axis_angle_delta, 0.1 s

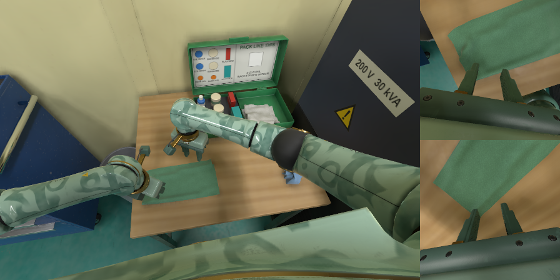R 446 -21 86, -8 -2 -100, 56 83 -6, 40. L 355 119 83, 20 -14 -97, -56 -83 0, 40. Base. Head -11 56. Camera 105 -14 687, 55 -11 -83, -20 -98 0

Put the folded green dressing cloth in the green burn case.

right position: 0.1 1.8 -1.0; rotation: 0.00 -0.28 0.96 8.9
left position: -0.7 -2.0 -1.0; rotation: -0.06 -0.29 0.96 8.4
head: 0.1 0.0
